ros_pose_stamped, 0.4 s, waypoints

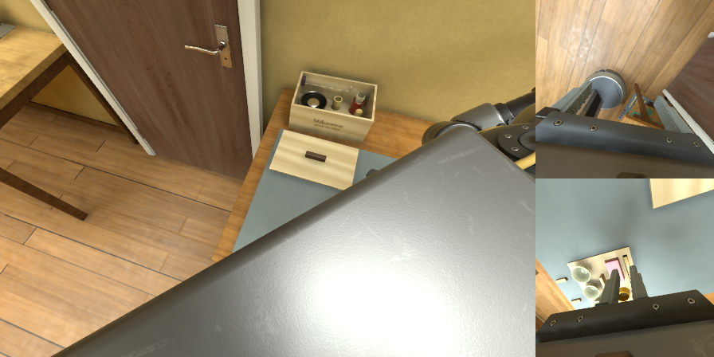R 148 -423 99, 0 0 -100, 63 -78 0, 19. L 411 371 318, 0 0 -100, 84 -54 0, 110. Base. Head -30 62. Camera 106 -32 740, 41 -23 -88, -50 -87 0
right_pose: {position: {x: 0.1480, y: -0.4227, z: 0.0992}, orientation: {x: 0.942, y: 0.335, z: 0.001, w: 0.002}}
right_gripper: {position: 0.0186}
left_pose: {position: {x: 0.4115, y: 0.3710, z: 0.3177}, orientation: {x: 0.878, y: 0.479, z: -0.001, w: 0.000}}
left_gripper: {position: 0.1100}
base: {forward: 0.0000, left: 0.0000, turn_left: 0.000}
head: {pan: -0.522, tilt: 1.083}

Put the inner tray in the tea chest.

right_pose: {position: {x: 0.0865, y: -0.3977, z: 0.0831}, orientation: {x: 0.939, y: 0.344, z: 0.001, w: 0.000}}
left_pose: {position: {x: 0.4112, y: 0.3708, z: 0.3179}, orientation: {x: 0.879, y: 0.476, z: 0.001, w: -0.001}}
head: {pan: -0.516, tilt: 1.081}
